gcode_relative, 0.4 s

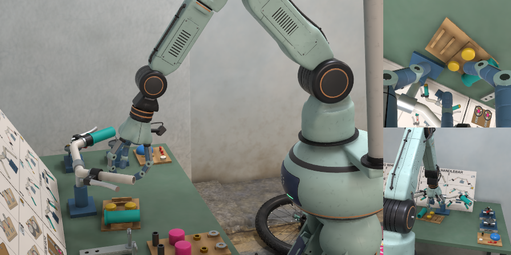R 531 21 117, 31 0 -95, -9 100 -3, 56, tips 0 -36 146, 31 18 146, -31 18 147. Base. Camera 575 1472 733, -14 -93 -33, -99 16 -1

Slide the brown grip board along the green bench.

G91 G1 X-5.7 Y32.2 Z-27.6 A2.8 B3.1 C-6.2 S55.9
